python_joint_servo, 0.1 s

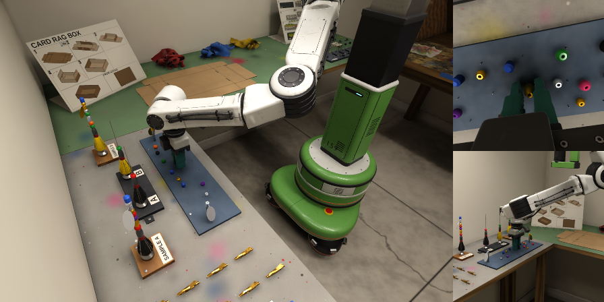R joints -42 67 101 83 -68 -77 -46, 808 -48 848, 0 0 -100, 0 -100 0, 17. Torso joints 508. Base. Camera 1029 573 1447, -42 -63 -65, -84 55 0
arm.servo_j([-0.735, 1.173, 1.762, 1.452, -1.184, -1.348, -0.795])
arm.gripper.move(0.017)
torso.move(0.508)
base.move(0.000, 0.000, 0.000)

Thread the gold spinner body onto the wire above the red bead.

arm.gripper.move(0.000)
